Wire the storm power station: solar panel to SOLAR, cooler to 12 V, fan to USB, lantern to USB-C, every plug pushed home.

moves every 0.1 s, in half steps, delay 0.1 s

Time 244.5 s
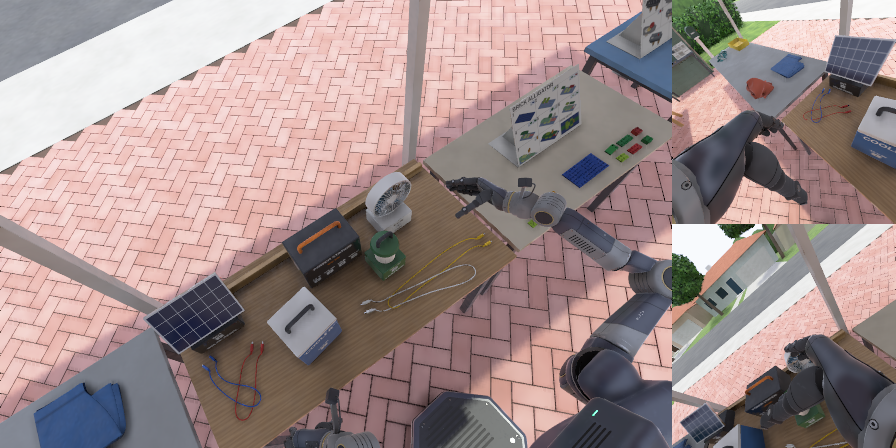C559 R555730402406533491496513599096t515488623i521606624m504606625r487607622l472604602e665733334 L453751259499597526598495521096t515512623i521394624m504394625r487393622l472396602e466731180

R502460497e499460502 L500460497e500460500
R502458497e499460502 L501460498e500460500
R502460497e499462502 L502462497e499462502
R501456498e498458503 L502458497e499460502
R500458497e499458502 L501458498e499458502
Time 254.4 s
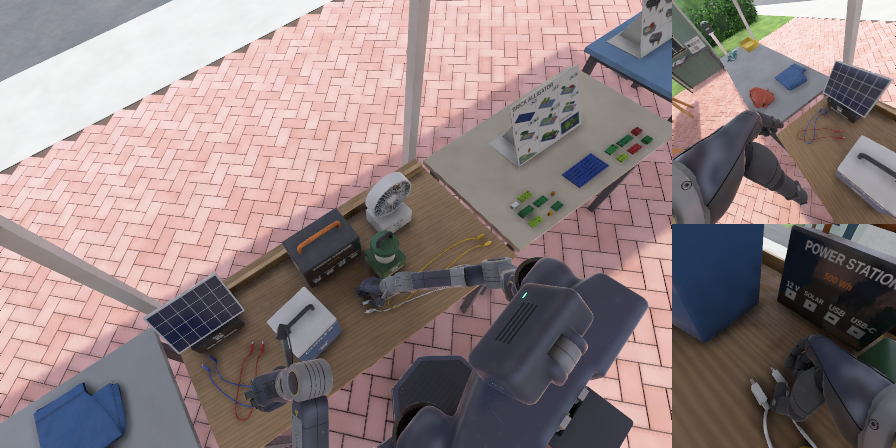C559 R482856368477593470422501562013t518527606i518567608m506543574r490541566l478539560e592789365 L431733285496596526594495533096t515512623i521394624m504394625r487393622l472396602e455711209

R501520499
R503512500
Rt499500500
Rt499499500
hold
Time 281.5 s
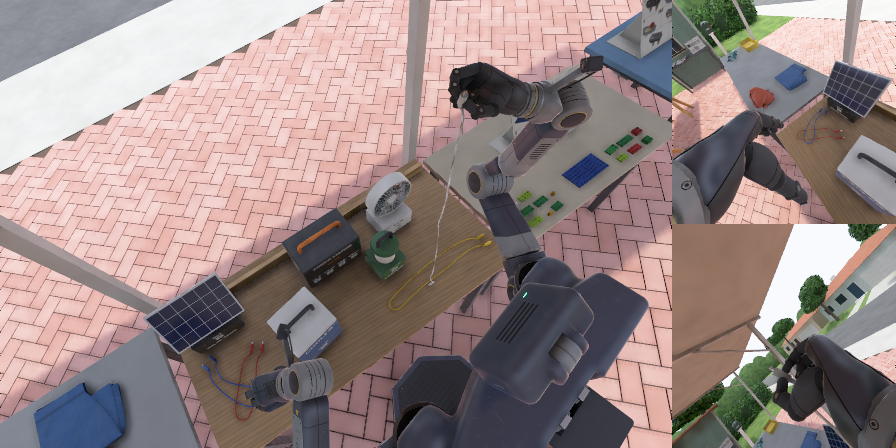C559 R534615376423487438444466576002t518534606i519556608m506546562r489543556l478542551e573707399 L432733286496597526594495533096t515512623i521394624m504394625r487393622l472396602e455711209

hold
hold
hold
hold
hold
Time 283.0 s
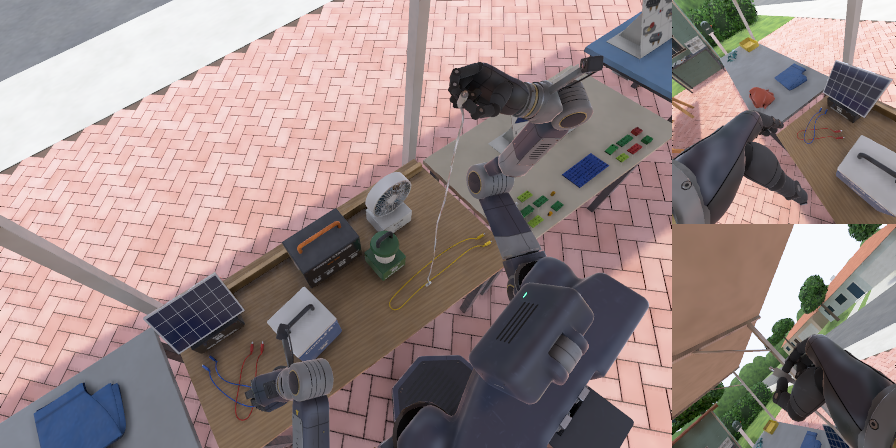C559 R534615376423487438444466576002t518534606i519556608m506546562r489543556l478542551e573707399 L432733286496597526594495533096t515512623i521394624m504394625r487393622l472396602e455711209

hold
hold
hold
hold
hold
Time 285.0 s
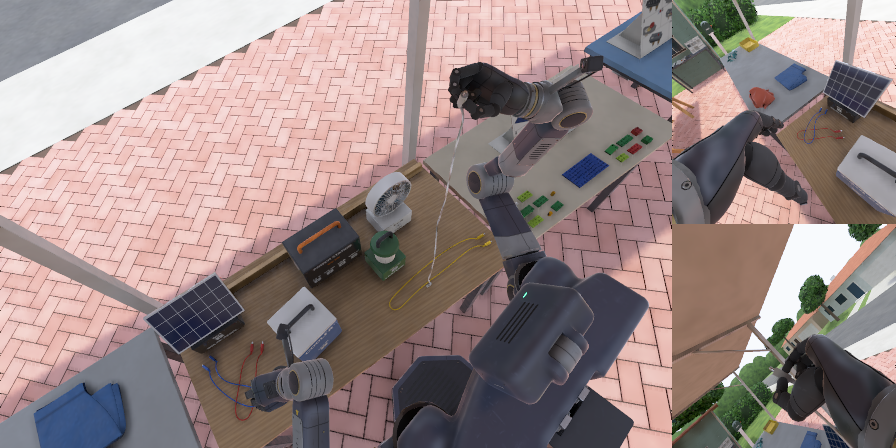C559 R534615376423487438444466576002t518534606i519556608m506546562r489543556l478542551e573707399 L432733286496597526594495533096t515512623i521394624m504394625r487393622l472396602e455711209

hold
hold
hold
hold
hold
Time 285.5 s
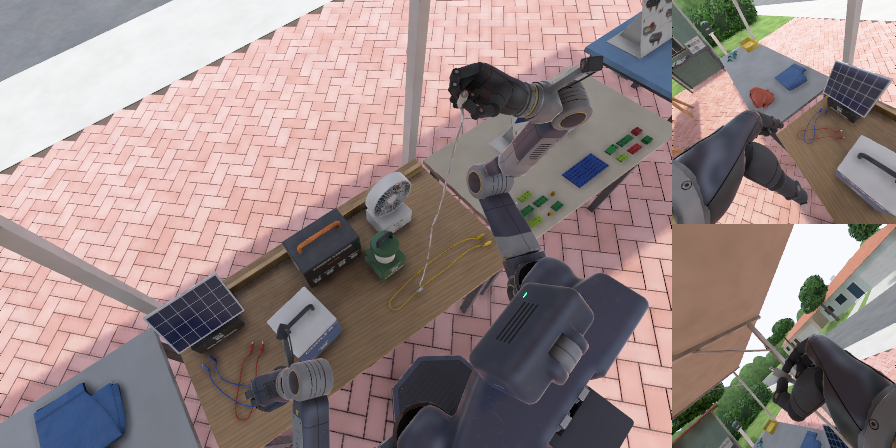C559 R534615376423487438444466576002t518534606i519556608m506546562r489543556l478542551e573707399 L432733286496597526594495533096t515512623i521394624m504394625r487393622l472396602e455711209

hold
hold
hold
hold
hold
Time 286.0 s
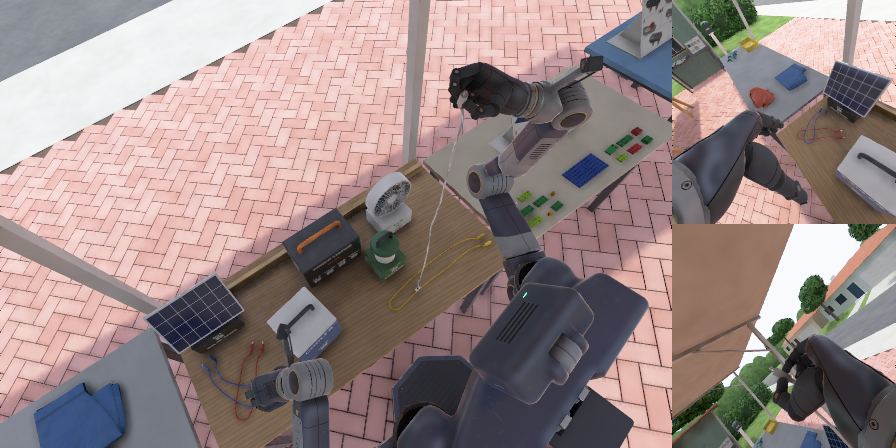C559 R534615376423487438444466576002t518534606i519556608m506546562r489543556l478542551e573707399 L432733286496597526594495533096t515512623i521394624m504394625r487393622l472396602e455711209

hold
hold
hold
hold
hold
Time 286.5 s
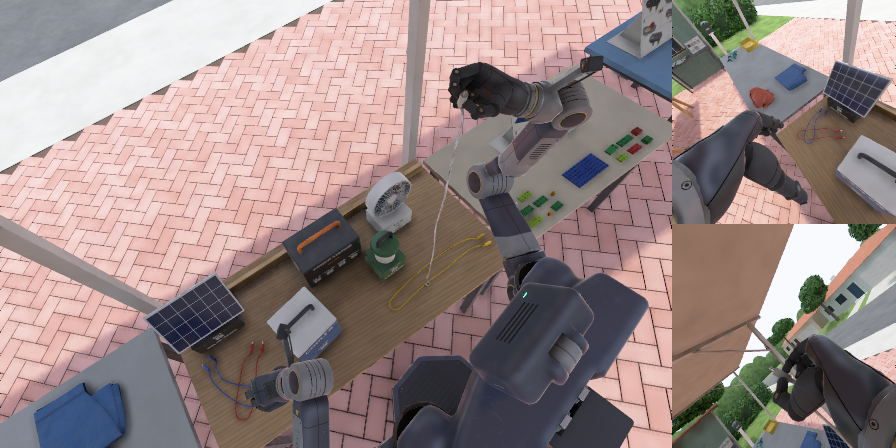C559 R534615376423487438444466576002t518534606i519556608m506546562r489543556l478542551e573707399 L432733286496597526594495533096t515512623i521394624m504394625r487393622l472396602e455711209

hold
hold
hold
hold
hold
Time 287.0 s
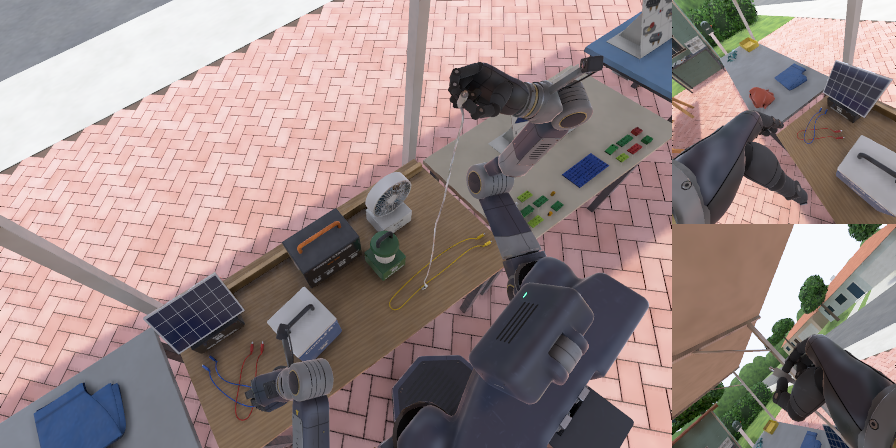C559 R534615376423487438444466576002t518534606i519556608m506546562r489543556l478542551e573707399 L432733286496597526594495533096t515512623i521394624m504394625r487393622l472396602e455711209

hold
hold
hold
hold
hold
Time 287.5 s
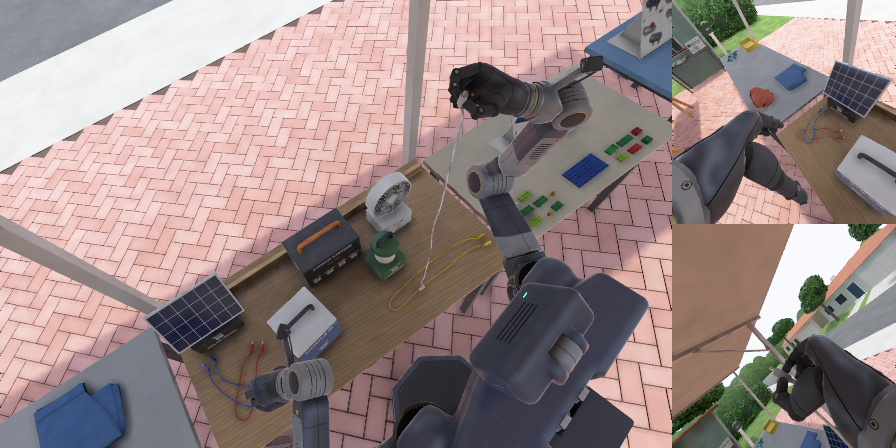C559 R534615376423487438444466576002t518534606i519556608m506546562r489543556l478542551e573707399 L432733286496597526594495533096t515512623i521394624m504394625r487393622l472396602e455711209

hold
hold
hold
hold
R508500506496504504500
R515500516493510507500
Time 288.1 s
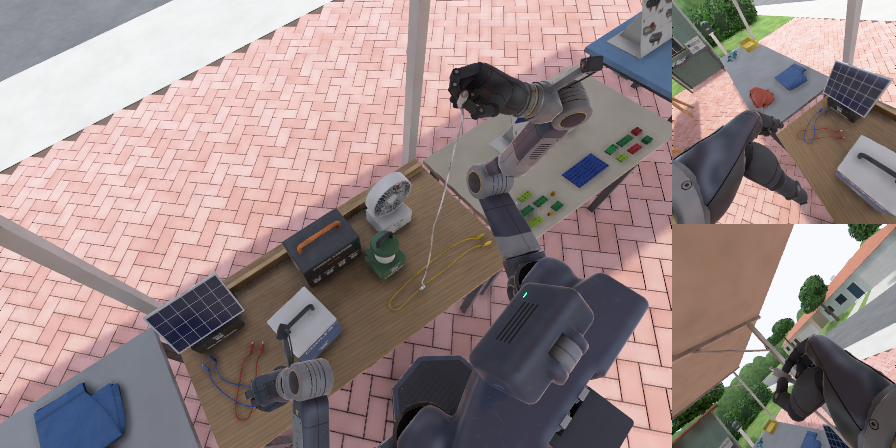C559 R534615376423487438444466576002t518534606i519556608m506546562r489543556l478542551e573707399 L432733286496597526594495533096t515512623i521394624m504394625r487393622l472396602e455711209

R522500526490518510500
R527500533486522511500
R528500534483524514500
R528500537484524515500
R528500537484524515500
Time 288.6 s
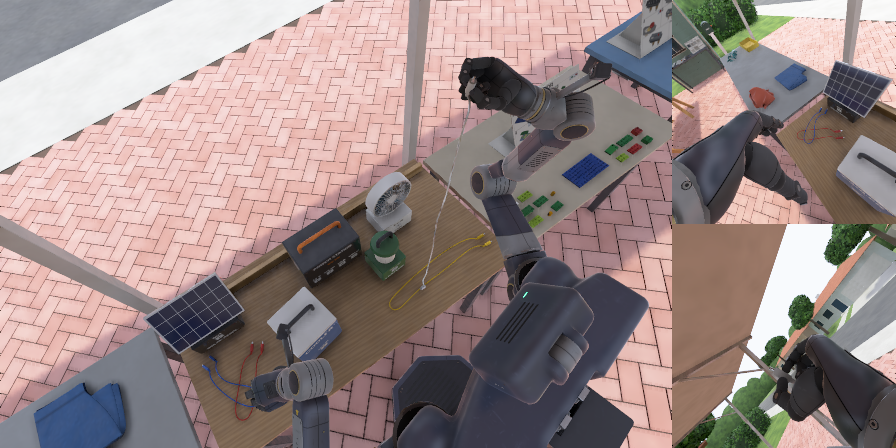C559 R539614384416473453461470587002t518534606i519556608m506546562r489543556l478542551e577711400 L432733286496597526594495533096t515512623i521394624m504394625r487393622l472396602e455711209

R528498537483526514500
R527498536483526514500
R525500537486524514500
R522500540489522511500e517512503
R518500541489520508500
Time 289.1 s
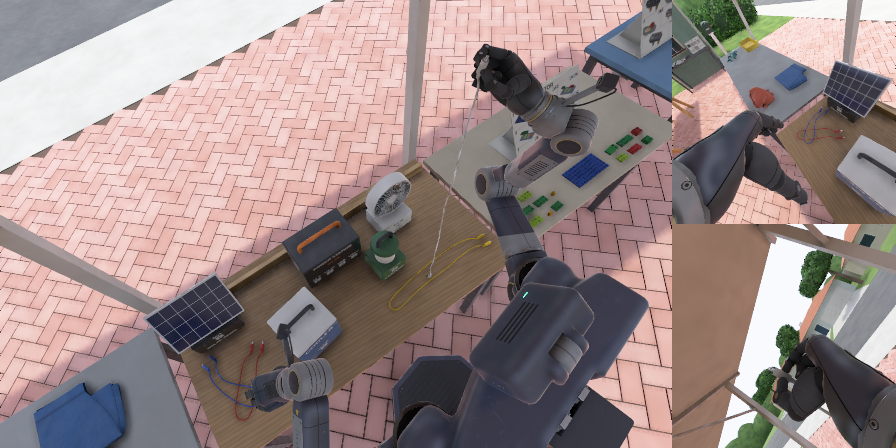C559 R546614396413456479486480597002t518534606i519556608m506546562r489543556l478542551e580716402 L432733286496597526594495533096t515512623i521394624m504394625r487393622l472396602e455711209

R515500544490520507500
R512500544493518504500
R508502545494516503500
R505502545497516500500
R503502545499514499500
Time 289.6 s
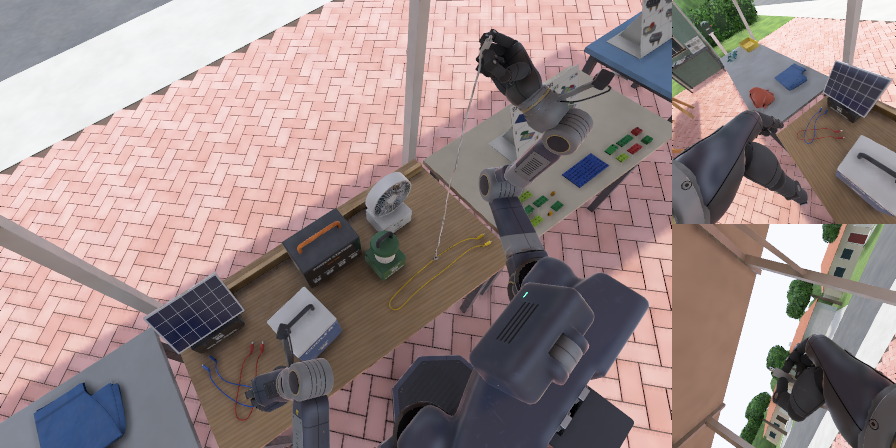C559 R549614409413451498505488599002t518534606i519556608m506546562r489543556l478542551e583718402 L432733286496597526594495533096t515512623i521394624m504394625r487393622l472396602e455711209

R501502544497512497500
R501504544497512497500
R503506542497512497500
R505518534499510496500
R510526521497508494500e516520502
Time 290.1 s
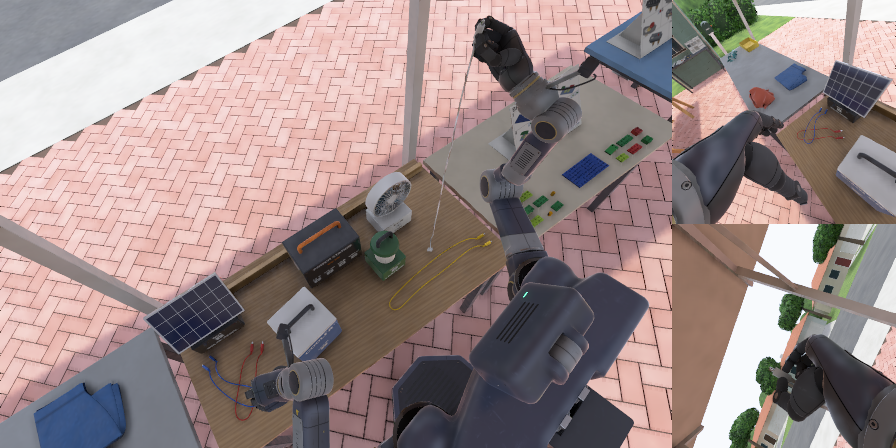C559 R549616422412453510517490598002t518534606i519556608m506546562r489543556l478542551e584720402 L432733286496597526594495533096t515512623i521394624m504394625r487393622l472396602e455711209

R513532513497506494500e520524503
R514534509497504494500
R514536509496504493500
R515538510497504491500
R520538511497506491500
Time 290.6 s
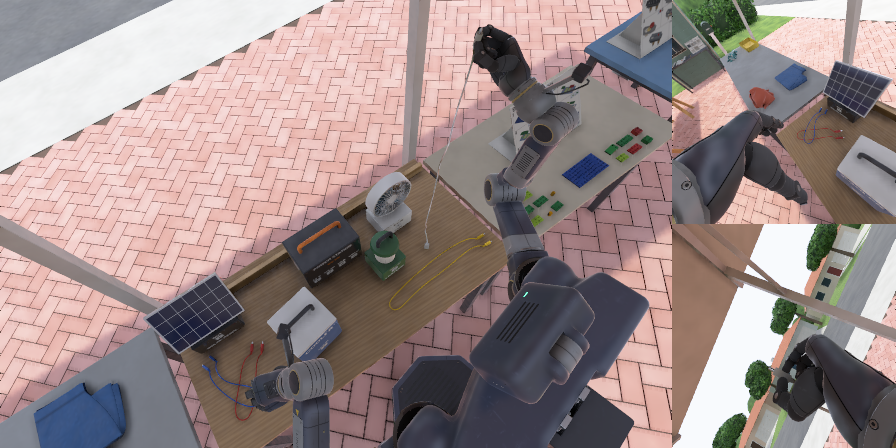C559 R551625427410459516521491597002t518534606i519556608m506546562r489543556l478542551e588726402 L432733286496597526594496533096t515512623i521394624m504394625r487393622l472396602e455711209

R525542517496506490500
R530544519494506489500
R532542521494506489500
R534542523496508487500
R532544521496508487500
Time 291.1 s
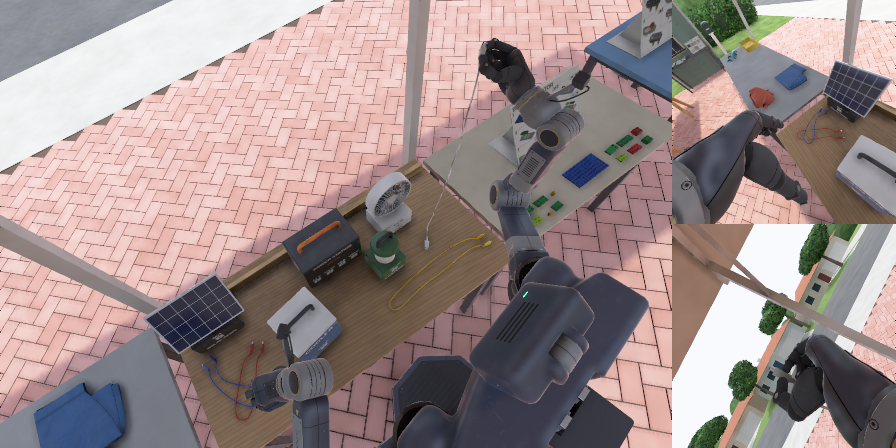C559 R558637433408468523526493596002t518534606i519556608m506546562r489543556l478542551e594733402 L432733286496597526594495533096t515512623i521394624m504394625r487393622l472396602e455711209

R532544521494506489500t502507497i501494497e530526493
R531544520494506489500
R532544521494508489500
R532542521496508487500
R531542520496506487500
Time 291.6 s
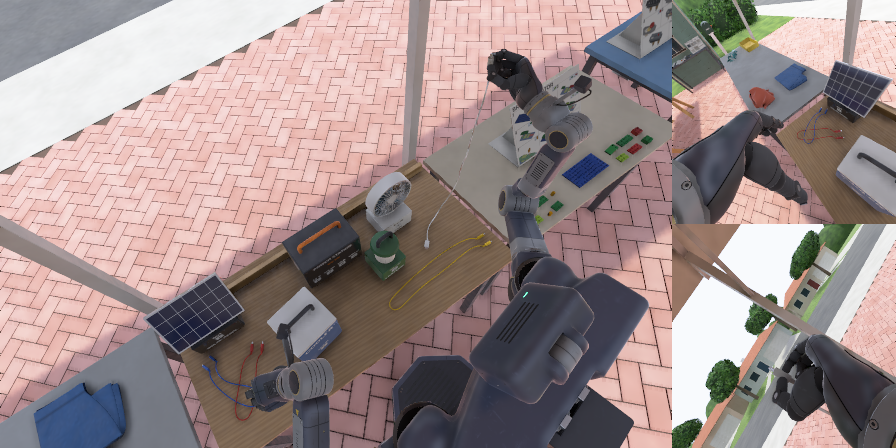C559 R566650439407480531532494594002t519534606i519556608m506546562r489543556l478542551e601740400 L432733286496597526594495533096t515512623i521394624m504394625r487393622l472396602e455711209

R532544521494506489500
R531544523494508489500
R530542521494508489500
R525534517496506490500
R520526511497504491500
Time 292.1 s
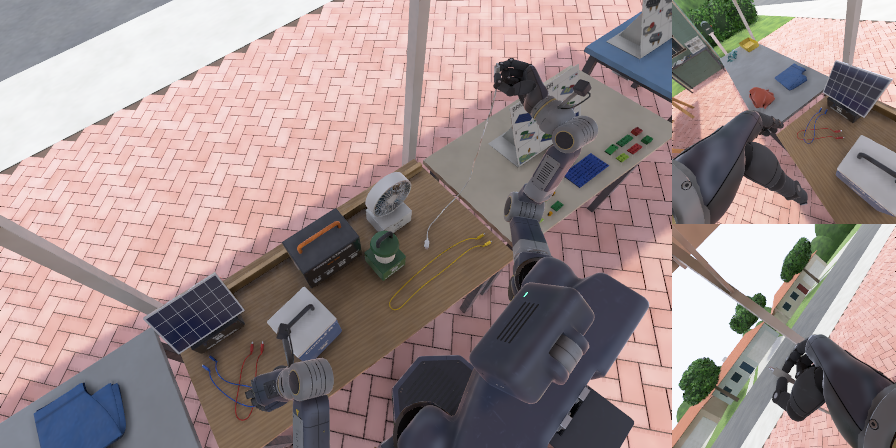C559 R574662446408492537538495592002t519534606i519556608m506546562r489543556l478542551e606747397 L432733286496597526594495533096t515512623i521394624m504394625r487393622l472396602e455711209

R511514506
hold
R501498496
hold
hold
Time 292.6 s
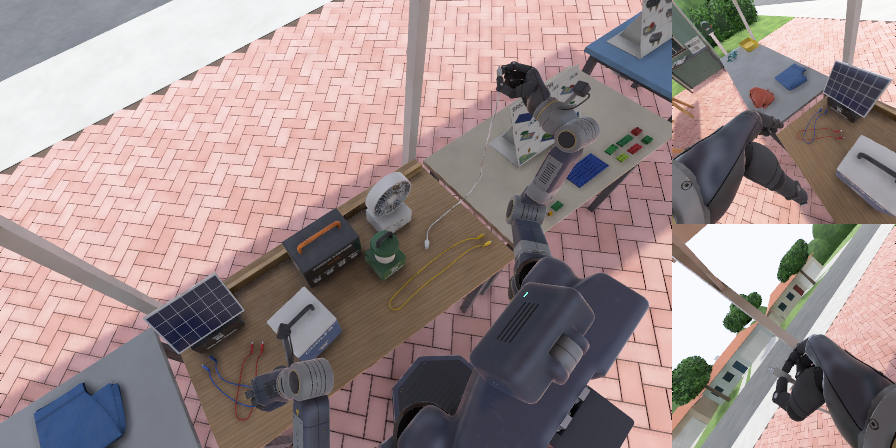C559 R577666448408496539539495592002t519534606i519556608m506546562r489543556l478542551e607748396 L432733286496597526594495533096t515512623i521394624m504394625r487393622l472396602e455711209

hold
hold
R500498497
hold
hold
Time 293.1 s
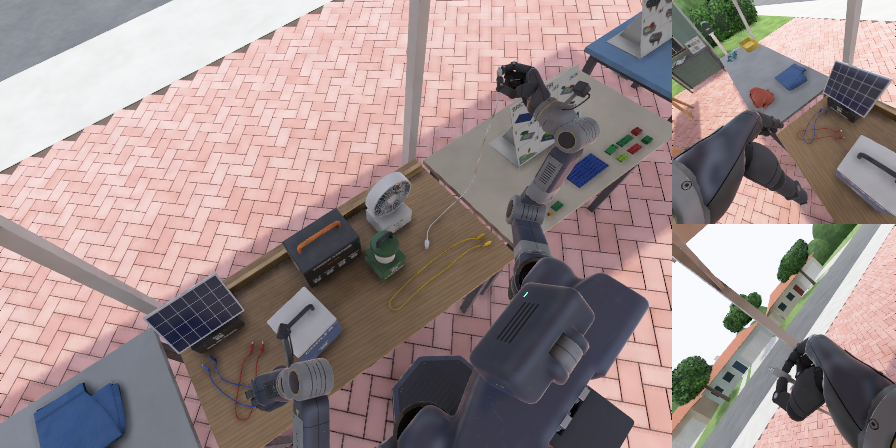C559 R577666448408496539539495592002t519534606i519556608m506546562r489543556l478542551e607748396 L432733286496597526594495533096t515512623i521394624m504394625r487393622l472396602e455711209

hold
hold
hold
hold
hold
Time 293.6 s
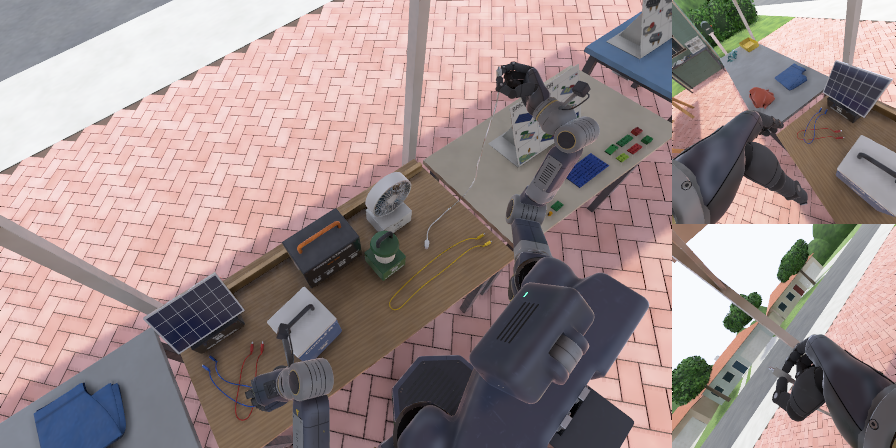C559 R577666448408496539539495592002t519534606i519556608m506546562r489543556l478542551e607748396 L432733286496597526594495533096t515512623i521394624m504394625r487393622l472396602e455711209

hold
hold
hold
hold
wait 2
R501516510497502497500e506510494
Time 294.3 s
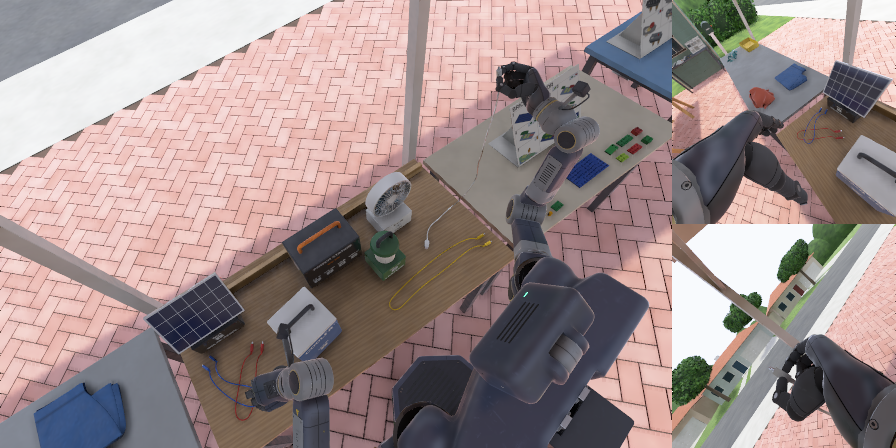C559 R577666448408496539539495592002t519534606i519556608m506546562r489543556l478542551e607748396 L432733286496597526594495533096t515512623i521394624m504394625r487393622l472396602e455711209

R500534525496504496500
R500550537496504493500
R497558542494504491500
R497560545494504491500
R498560547494506491500t501507497i502493496
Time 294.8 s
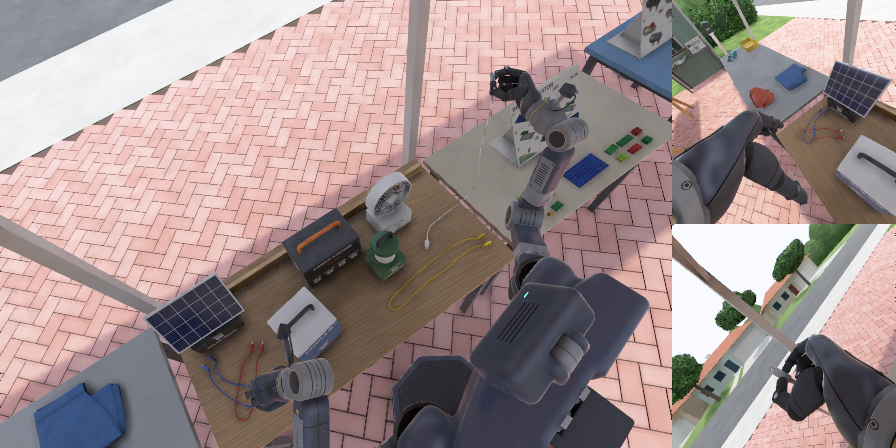C559 R576677456409502542542496591002t519534606i519556608m506546562r489543556l478542551e607754394 L432733286495597526594496533096t515512623i521394624m504394625r487393622l472396602e455711209

R498560544494506491500t500506498i501494497
R497560542494506491500t501508497i502492496
R495560544494506491500t501507497i501493496e497524489
R491560545493504493500
R488558545493504493500t501506497
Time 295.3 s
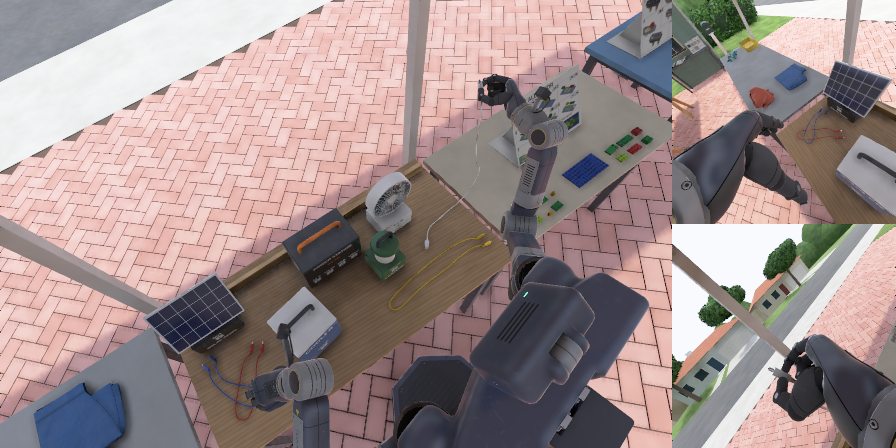C559 R575694469412512546546497589001t518535606i520556608m506546562r489543556l478542551e605761391 L432733286496597526594495533096t515512623i521394624m504394625r487393622l472396602e455711209

R481556544496504493500t502507497
R474558542494504494500t502506497
R471556542493504493500
R470556541493504493500t501508496i501492495
R467554541494502494500t501507497i501493496
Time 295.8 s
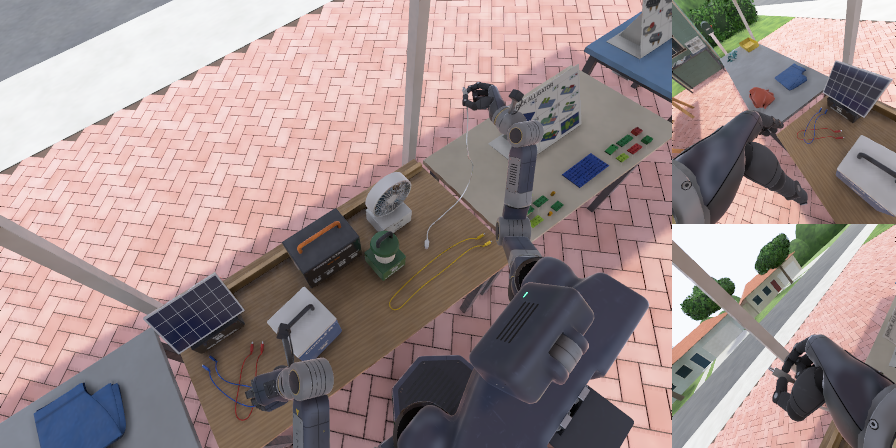C559 R569711482414520548549500587002t519534606i519556608m506546562r489543556l478542551e601765389 L432733286496597526594496533096t515512623i521394624m504394625r487393622l472396602e455711209

R467552541494502494500t501506498
R467552541494504494500e487500501
R467554541494504494500i501494496
R467554541494504494500t501507497i500493496
R467552541494502494500
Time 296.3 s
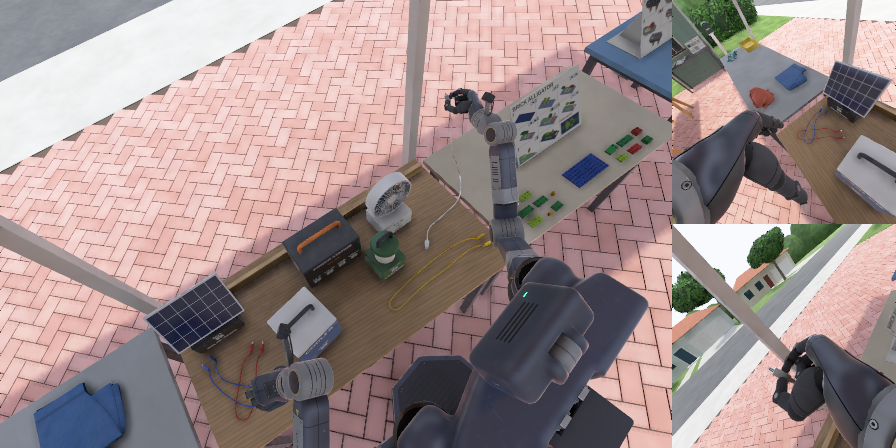C559 R560727495417528548551502586002t519534606i519556608m506546562r489543556l478542551e597766389 L432733286495597526594496533096t515512623i521394624m504394625r487393622l472396602e455711209

R467552541494502494500t501509496i501492495
R469554539494504494500t502510495i502491494
R467556538494504494500t502512494i502489493
R466558531492502494500t502513494i503488493
R466560522490502493500t502514493i501486491
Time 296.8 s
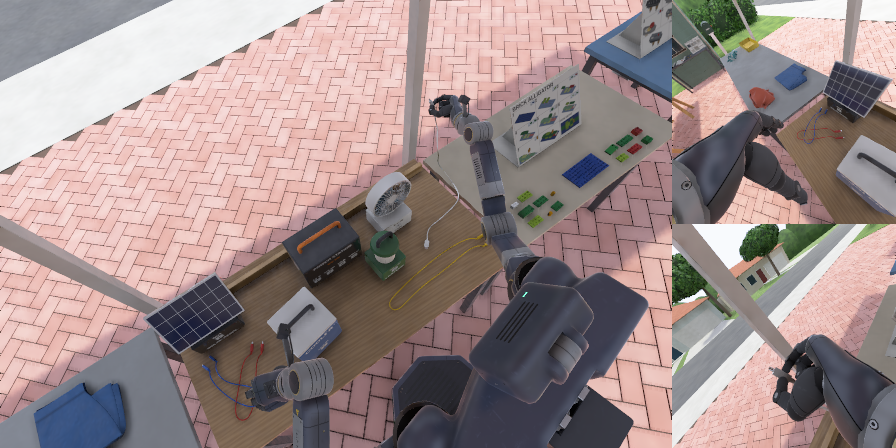C559 R551742506420535548552504585001t519535606i520556608m506546562r489543556l478542551e590763392 L432733286496597526594495533096t515512623i521394624m504394625r487393622l472396602e455711209

R467564510490502493500
R470566496489500491500t503512494i503488493
R473566479487500490500t502510495i502489493
R475564469487498490500t501505498i501494496e497522486
R478562463486498491500t501505498
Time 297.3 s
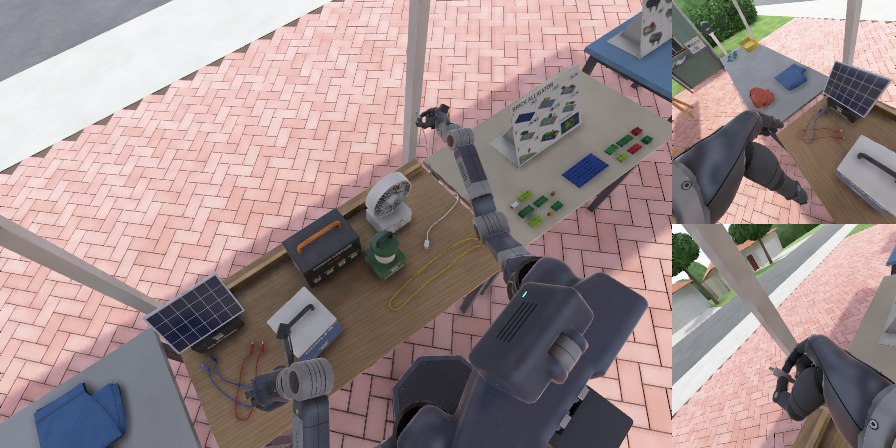C559 R542761508423546544553509584001t519535606i519556608m506546562r489543556l478542551e585764391 L432733286496597526594495533096t515512623i521394624m504394625r487393622l472396602e455711209

R482562459486498491500
R482560456486498491500i501494497
R489562455486498491500
R496560453487498493500
R503560452486500494500
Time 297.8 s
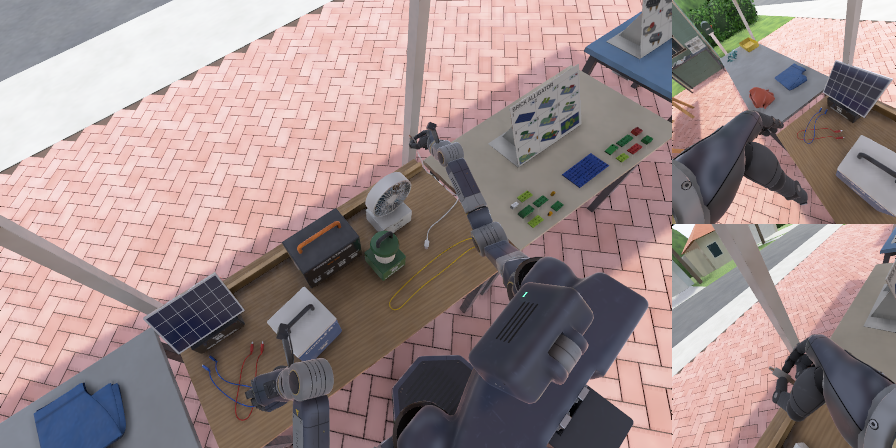C559 R537779497426558536553516583001t519534606i519556608m506546562r489543556l478542551e585772385 L432733286496597526594495533096t515512623i521394624m504394625r487393622l472396602e455711209

R510558451486500494500
R517556449487502493500
R522556448489502494500
R523554449487502496500t501507497i501493496
R523554449487502496500t501506497i501494496e514526466
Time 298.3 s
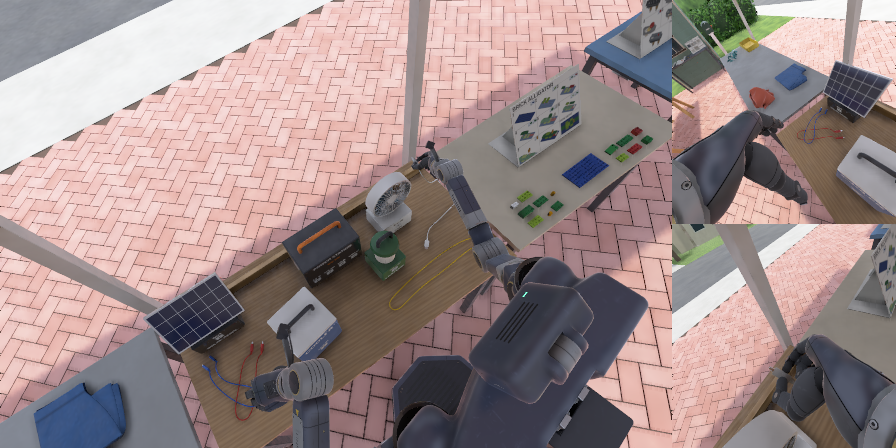C559 R539796483430566529555522581001t519534606i519556608m506546562r489543556l478542551e587782376 L432733286496597526594495533096t515512623i521394624m504394625r487393622l472396602e455711209

R523554449489504494500e514524466
R523556449487504493500
R523554449486502494500
R523554449487502496500
R519554448487502496500
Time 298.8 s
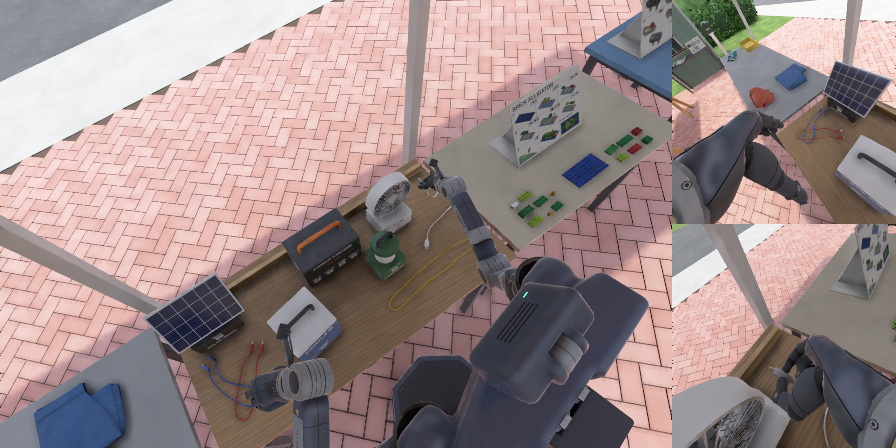C559 R546811469435572523559529576001t519534606i519556607m506546562r489543556l478542551e590789365 L432733286496597526594495533096t515512623i521394624m504394625r487393622l472396602e455711209

R512556446486504497500
R505554445486504497500
R493554445484504498500
R482550445484504501500
R473548445484504501500
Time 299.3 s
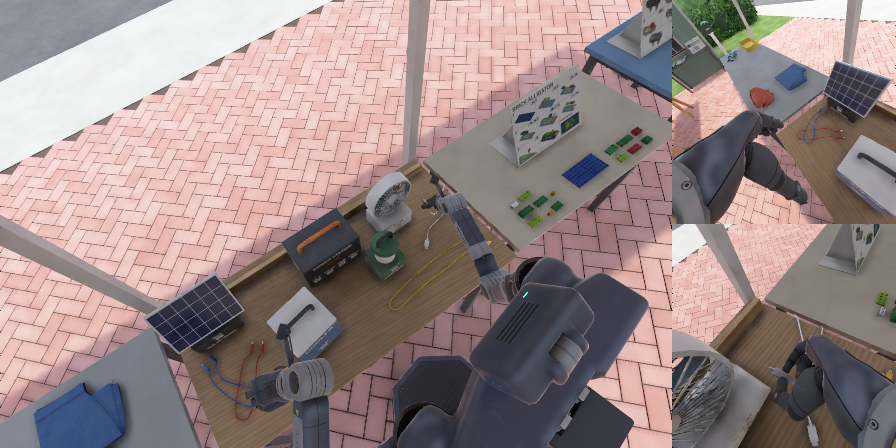C559 R547827454437576515562537569001t519534606i519556607m506546562r489543556l478542551e590794355 L432733286496597526594495533096t515512623i521394624m504394625r487393622l472396602e455711209

R466546446484504501500
R464544446483504503500
R462544447483506503500
R464542449484506504500
R466540452486504503500
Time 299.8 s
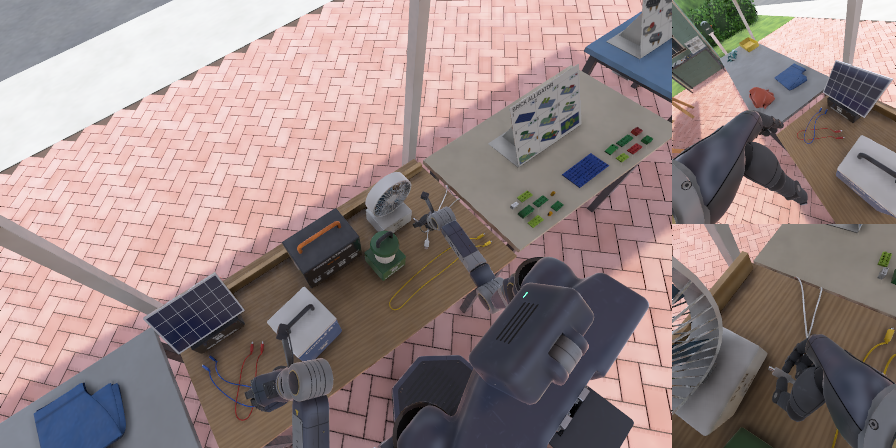C559 R538840439436577507564548560001t519534606i519556607m506546562r489543556l478542551e588796349 L432733286496597526594495533096t515512623i521394624m504394625r487393622l472396602e455711209

R475534460489502503500
R482522473491502503500
R492510486
R499502496
hold
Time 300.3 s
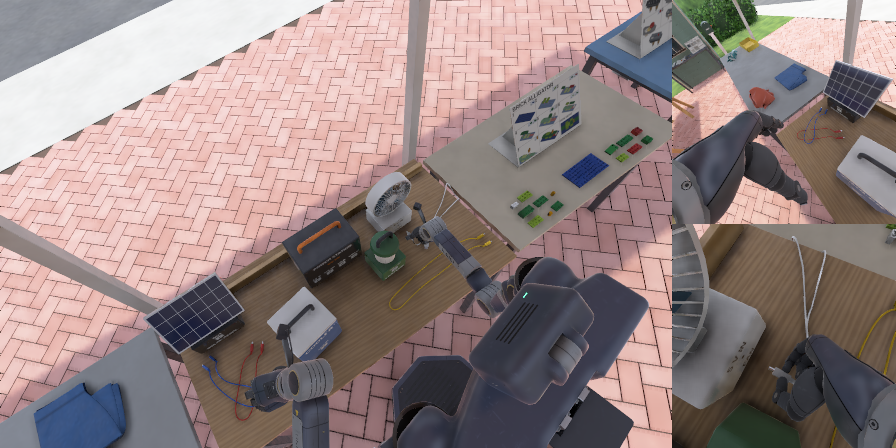C559 R531847430435576502565555553001t519534606i519556607m506546562r489543556l478542551e587797346 L432733285496597526594495533096t515512623i521394624m504394625r487393622l472396602e455711209

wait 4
R501500501
hold
hold
hold
R494500511501496501500
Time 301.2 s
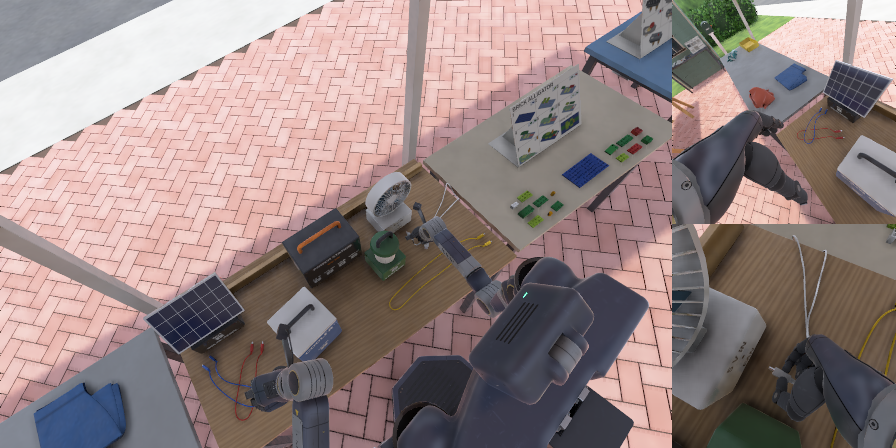C559 R531847431435576501564555553001t519534606i519556607m506546562r489543556l478542551e587797347 L432733286496597526594495533096t515512623i521394624m504394625r487393622l472396602e455711209

R484504524506492503500
R479504530507492504500e498492530
R479504527504494504500t500507497i501493496
R484500524503496503500
R487500518t500506498
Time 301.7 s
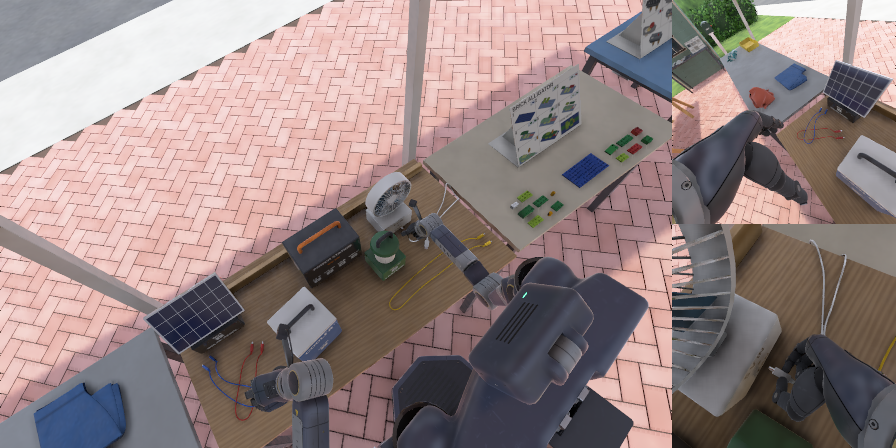C559 R526849437433574500560554559001t519534606i519556607m506546562r489543556l478542551e586795352 L432733286496597526594495533096t515512623i521394624m504394625r487393622l472396602e455711209

R494498511
R500498503
hold
hold
hold
R499500501499502499500
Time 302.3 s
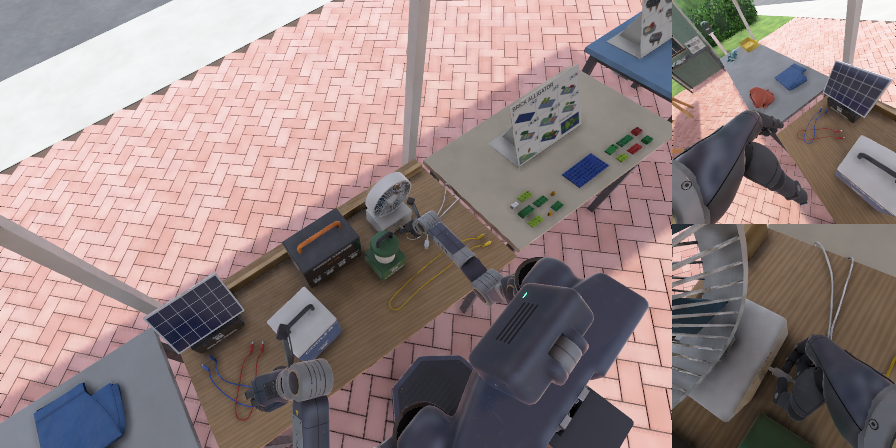C559 R525849439432574500559554560002t518534606i519556607m506546562r489543556l478542551e585794355 L432733285496596526594495533096t515512623i521394624m504394625r487393622l472396602e455711209

R496500504496502496500
R494498506
R496498507
R497500506
R497496508
